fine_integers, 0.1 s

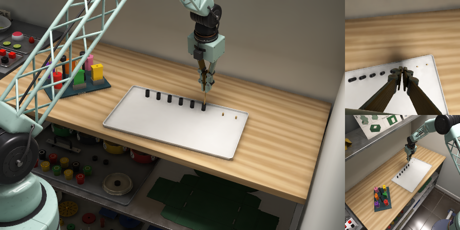R 909 -257 975, 19 -5 -98, -25 -97 0, 4. Base. Camera -692 -731 1987, 76 29 -57, 40 -91 7
90945,-25676,97493,30759,-3927,3059,377,0,0,0

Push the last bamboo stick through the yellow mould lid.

90944,-25681,98147,30749,-3924,3071,2,-2,11,0
